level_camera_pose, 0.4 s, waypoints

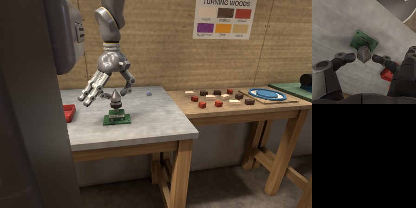R -156 243 661, 0 100 0, -78 0 -63, 43, tips 0 -35 158, 30 123 159, 0 32 160, -30 123 159. Camera 1169, 1 38 92, 100 -2 0
R461561415500600500422500437043t500500500i500500500m500500500r500500500

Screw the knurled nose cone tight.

R461561415500600500420500440019t500514499i500502498m500488500r500502499
